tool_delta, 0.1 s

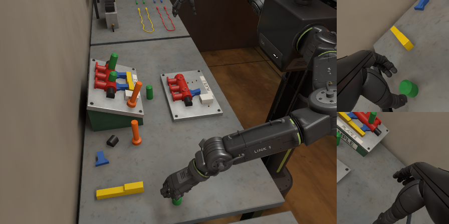R 82 473 1210, 0 100 0, -99 0 -17, 81, tips 13 -10 103, 18 89 104, 3 90 105, -11 90 102, -24 88 86. L 30 687 383, 0 100 0, 98 0 19, 43, tips 13 -11 104, 20 -67 105, 5 -68 104, -8 -34 56, -18 -32 50. Base. Camera 749, 0 68 73, 100 0 0

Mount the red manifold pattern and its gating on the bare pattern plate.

R500500500500500500500t500500500 L501500506500500500499t500500500i500500500m500501500l500500500 B500500500
